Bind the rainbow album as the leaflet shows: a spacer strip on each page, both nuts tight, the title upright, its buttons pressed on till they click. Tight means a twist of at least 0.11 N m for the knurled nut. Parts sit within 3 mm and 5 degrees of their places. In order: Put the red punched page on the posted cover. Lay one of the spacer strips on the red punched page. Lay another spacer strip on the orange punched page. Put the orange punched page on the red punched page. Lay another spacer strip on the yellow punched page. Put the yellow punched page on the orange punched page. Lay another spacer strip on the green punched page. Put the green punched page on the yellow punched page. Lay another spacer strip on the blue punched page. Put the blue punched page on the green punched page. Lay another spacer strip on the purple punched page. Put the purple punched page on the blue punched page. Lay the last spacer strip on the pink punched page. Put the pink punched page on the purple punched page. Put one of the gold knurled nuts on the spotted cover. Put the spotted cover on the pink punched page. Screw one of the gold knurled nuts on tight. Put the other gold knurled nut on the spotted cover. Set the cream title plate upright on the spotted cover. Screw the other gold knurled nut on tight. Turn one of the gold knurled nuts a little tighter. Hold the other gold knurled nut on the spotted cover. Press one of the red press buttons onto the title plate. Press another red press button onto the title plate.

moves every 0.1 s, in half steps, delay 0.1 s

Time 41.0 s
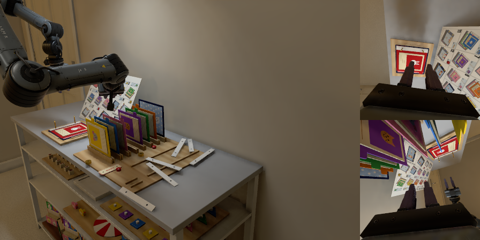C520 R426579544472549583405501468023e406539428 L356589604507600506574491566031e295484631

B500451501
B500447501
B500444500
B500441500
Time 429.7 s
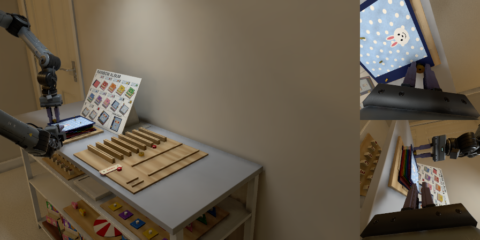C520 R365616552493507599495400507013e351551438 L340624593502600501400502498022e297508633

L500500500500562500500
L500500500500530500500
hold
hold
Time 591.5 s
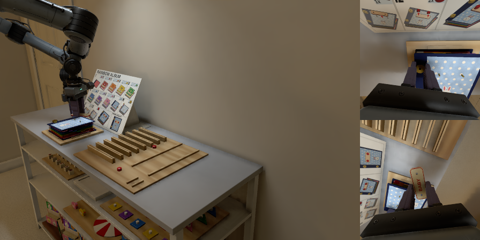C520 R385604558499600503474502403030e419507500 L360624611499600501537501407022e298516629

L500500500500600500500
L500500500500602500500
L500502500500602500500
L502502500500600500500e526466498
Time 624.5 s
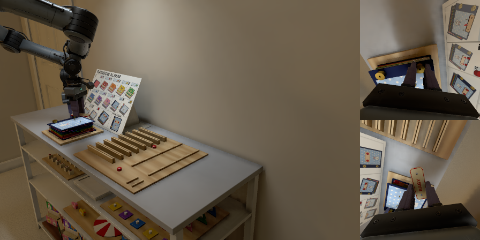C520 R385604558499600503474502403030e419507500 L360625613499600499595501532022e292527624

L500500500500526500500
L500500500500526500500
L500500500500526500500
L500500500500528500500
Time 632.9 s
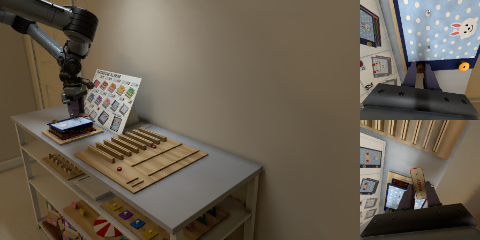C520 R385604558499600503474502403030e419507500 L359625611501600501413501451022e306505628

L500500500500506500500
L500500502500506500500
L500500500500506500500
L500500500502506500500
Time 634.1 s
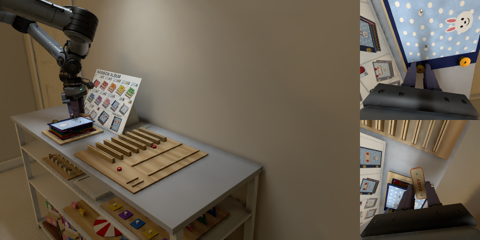C520 R385604558499600503474502403030e419507500 L358625611501600502408502462022e307504628

L498500500500506500500
L498498500500506500500
L498498500500506502500
L500500500500506502500
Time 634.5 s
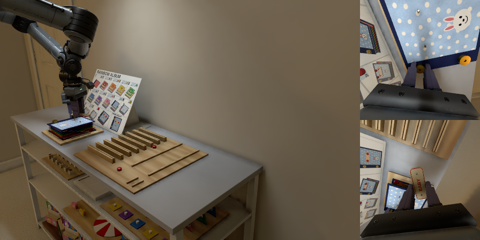C520 R385604558499600503474502403030e419507500 L358625611501600502406502466022e307503628

L500498500500506500500
L500498500500506500500
L500500502500506500500
L500500500500506500500
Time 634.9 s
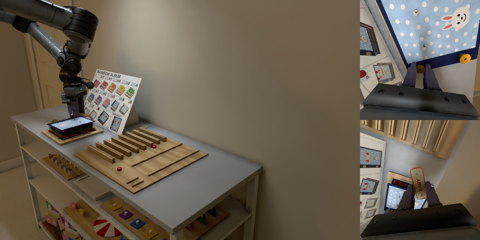C520 R385604558499600503474502403030e419507500 L358625611501600501405501469022e308503628

L500498500500506500500
L500498500500508500500
hold
L500500500500506500500
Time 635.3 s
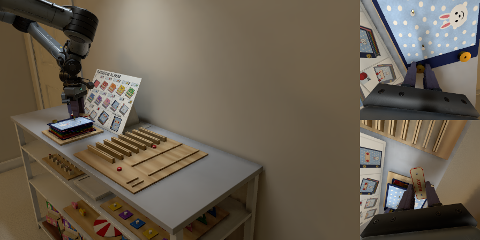C520 R385604558499600503474502403030e419507500 L358625611501600501404501473022e308502628

L500500500500506500500
L500500500500508500500
L500500500500512500500
L500500502500514500500
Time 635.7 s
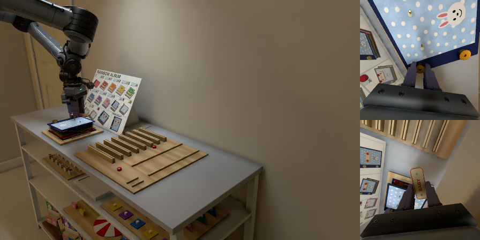C520 R385604558499600503474502403030e419507500 L358625611501600501402501479022e308502628

hold
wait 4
L502500502
hold
hold
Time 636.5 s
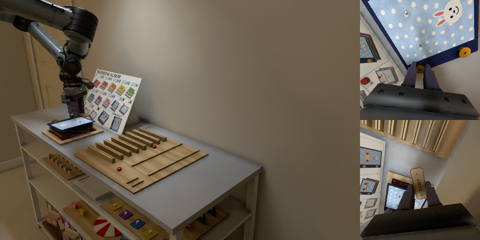C520 R385604558499600503474502403030e419507500 L358625611501600501402501483022e309502628

L502500502500500500514
L500500502500500500511
hold
hold
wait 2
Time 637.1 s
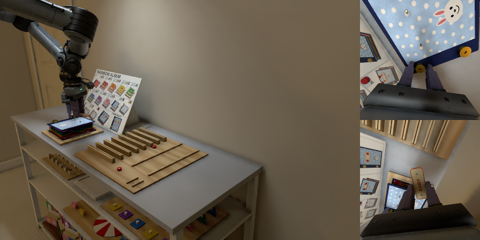C520 R385604558499600503474502403030e419507500 L358625611501600501402501483033e309502628

L500500500500478500500
L502500500500436500500
L500500500500408500500
L500500498500400500500
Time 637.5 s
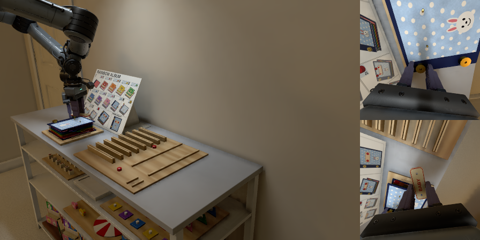C520 R385604558499600503474502403030e419507500 L359625611501600502417501444033e306505628

L500500500500398500500
L500500500500398500500
L500500500500398500500
L500502500500400500500
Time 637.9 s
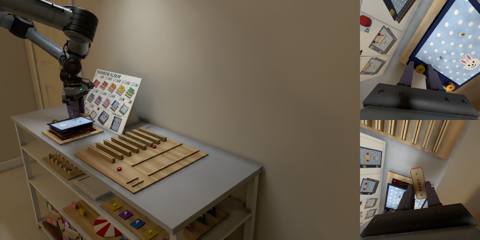C520 R385604558499600503474502403030e419507500 L360625611499600501482501402033e301512629

L500502500500400500500
L500500500500400500500
L500500500500398500500e488522495
L500502500500398500500
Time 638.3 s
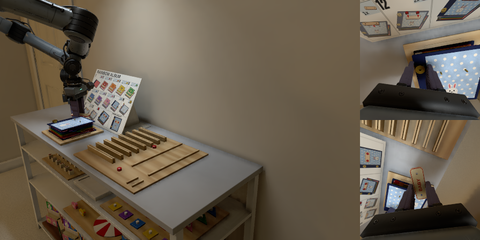C520 R385604558499600503474502403030e419507500 L360625612498600500557501418033e297518628

L500500500500400500500
L498500498500400500500
L498500500500400500500
L498500500500400500500
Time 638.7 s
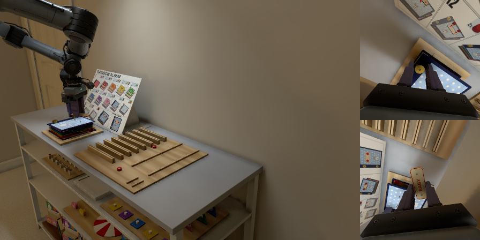C520 R385604558499600503474502403030e419507500 L360625613499600499598501481033e293524626

L500500500500422500500
L500502500500464502500
hold
L502498500500500500500
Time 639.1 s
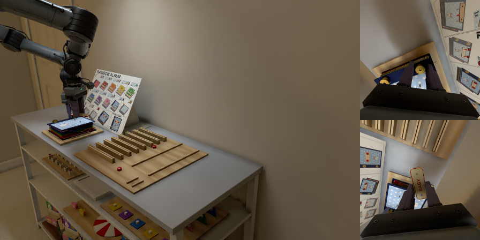C520 R385604558499600503474502403030e419507500 L360625613498600499599502517033e292526624

L500500500500500500496
L500500500
hold
hold
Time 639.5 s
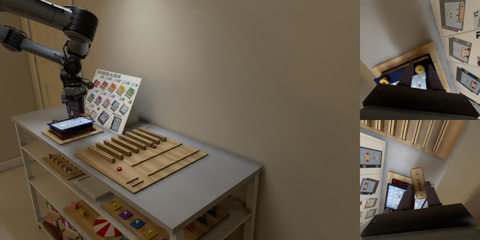C520 R385604558499600503474502403030e419507500 L360625613498600499598502517033e292526624

hold
L500500500500500500496
hold
L500500500500500500496
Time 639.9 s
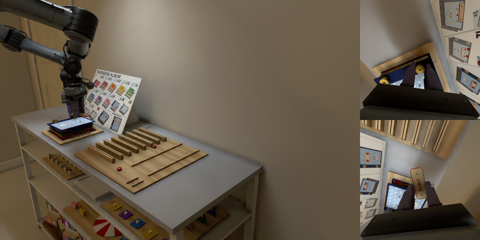C520 R385604558499600503474502403030e419507500 L360625613498600499598502517025e292526624

hold
L500500500500500500496
hold
L500500500500500500496
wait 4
L500500498
hold
hold
L500500498500508500500
L500500498500516500500
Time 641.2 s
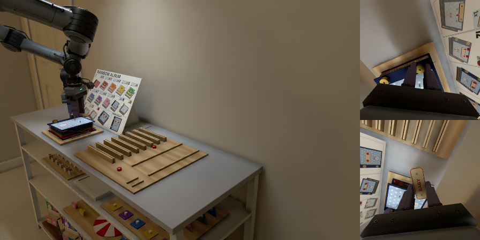C520 R385604558499600503474502403030e419507500 L360625613498600499599502517022e292526624

L500500498500520500500
L500500498500518500500
L500500498500514500500
L500500498500510500500
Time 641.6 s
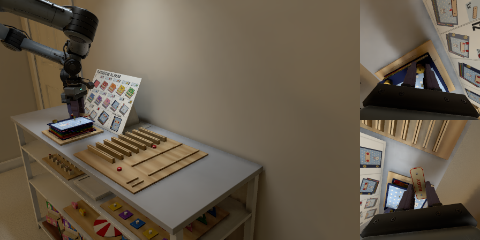C520 R385604558499600503474502403030e419507500 L360625613498600499600502503022e293525625

L500500498500508500500
L500500498500508500500
L500500498500506500500
L500500498500506500500
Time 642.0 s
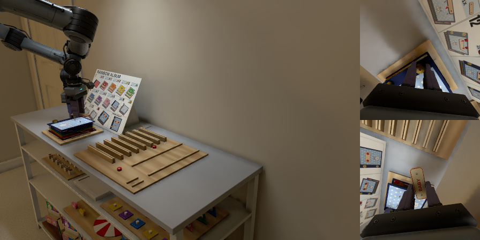C520 R385604558499600503474502403030e419507500 L360625613498600499600502498022e293525625

L500500498500508500500
L500500498500508500500
L500500498498506500500
L500500498498506500500
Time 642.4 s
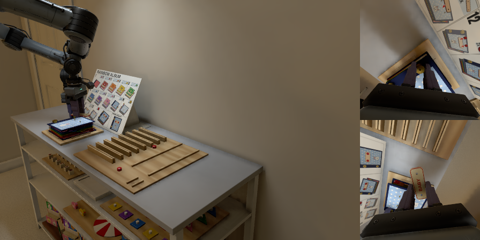C520 R385604558499600503474502403030e419507500 L360625613498600500600502494022e293525625

L500500498500508500500
L500500498500508500500
L500500500500498500500
hold
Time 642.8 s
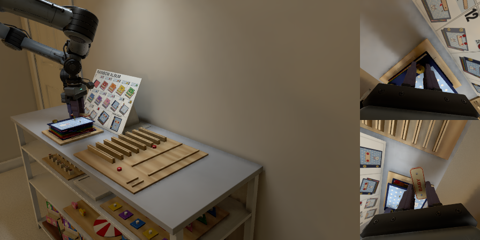C520 R385604558499600503474502403030e419507500 L360625613498600499600502491022e293525625

hold
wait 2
L500500498500504500500
L500500498500508500500
L500500498500510500500
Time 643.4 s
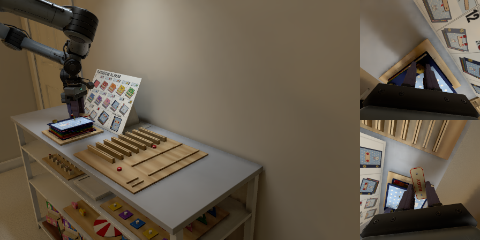C520 R385604558499600503474502403030e419507500 L360625613498600500600502491022e293525625

L500500498500510500500
L500500498500508500500
hold
L500500498498504500500
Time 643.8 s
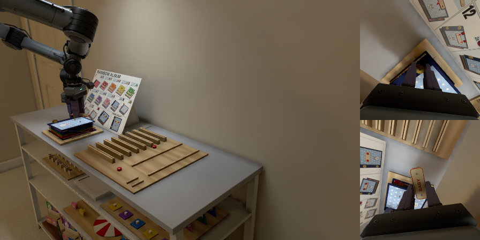C520 R385604558499600503474502403030e419507500 L360625612498600500599502485022e293524625

hold
L500500500500504500500
L500500500500506500500
hold
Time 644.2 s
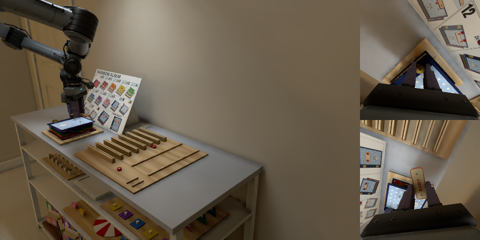C520 R385604558499600503474502403030e419507500 L360625612498600499598502482022e293524625

L500500500500504500500
L500500500500504500500
L500500500500504500500
L500500500500506500500
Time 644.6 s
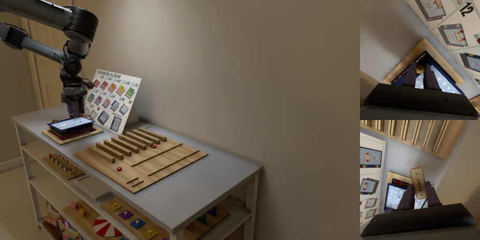C520 R385604558499600503474502403030e419507500 L360625612498600499598502480022e294524625

hold
L500500498500504500500
L500500498500504500500
L500500498500504500500
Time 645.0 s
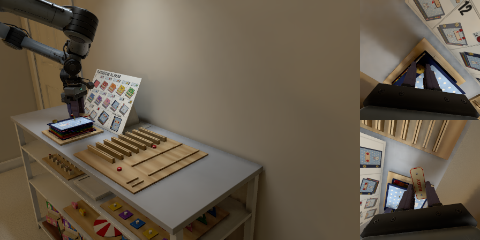C520 R385604558499600503474502403030e419507500 L360625612498600500598501478022e294524625

L500500498500504500500
L500500498500506500500
hold
L500500498500504500500
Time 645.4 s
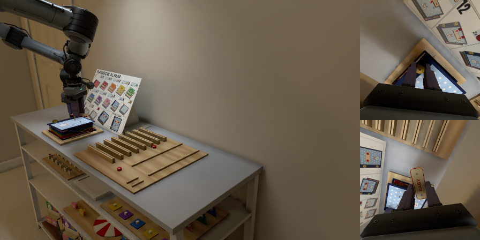C520 R385604558499600503474502403030e419507500 L360625612498600500597501476022e294524626

L500500498500504500500
L500500498500504500500
L500500500500500500500
hold
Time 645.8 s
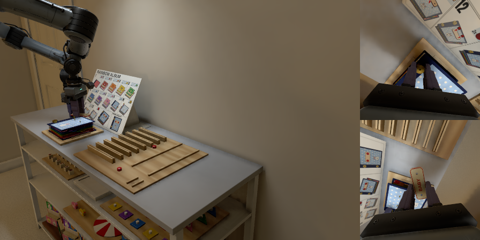C520 R385604558499600503474502403030e419507500 L360625612499600500597501474022e294524626

hold
hold
hold
L500500498500500500518
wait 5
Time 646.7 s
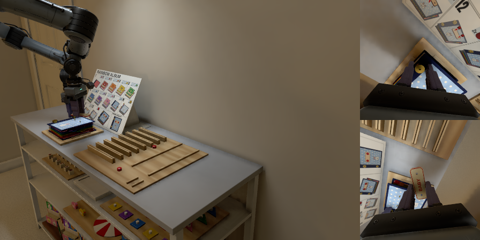C520 R385604558499600503474502403030e419507500 L360625612499600500597501474039e294524626

L500500502
hold
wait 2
L498492498500498500500
L496484496500496500500
